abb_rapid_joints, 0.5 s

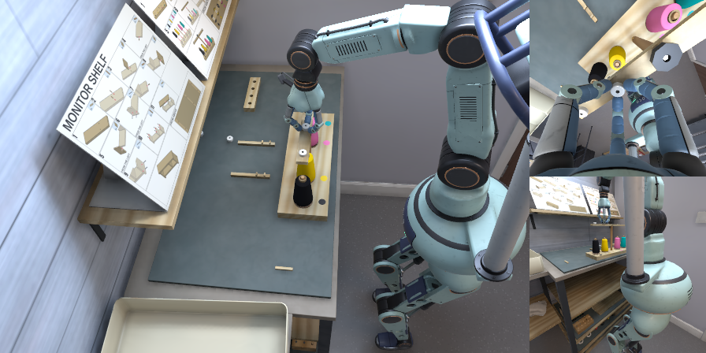R joints 17 0 107 2 66 146, 379 -114 1138, 0 -1 -100, -96 -27 0, 21, tips 0 -19 146, 16 9 146, -16 9 146. Torso joints 284. Base. Camera 366 767 2053, 10 -61 -79, -100 -7 -8
MoveAbsJ [17.1,0.3,106.8,2.0,65.6,146.4], vmax, fine, tool0;
g_MoveTo 20.8;
Set_thumb [0.0,-18.5,146.1];
Set_index [16.4,8.8,146.2];
Set_middle [-15.7,9.0,146.0];
Set_torso [283.8];
Set_base [0.0,0.0,0.0];

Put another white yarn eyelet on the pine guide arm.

MoveAbsJ [19.1,1.9,100.9,3.7,68.5,145.3], vmax, fine, tool0;
g_MoveTo 42.9;
Set_thumb [0.0,-29.5,146.1];
Set_index [25.4,14.8,146.2];
Set_middle [-25.7,15.0,146.0];
Set_base [-0.1,0.0,0.0];
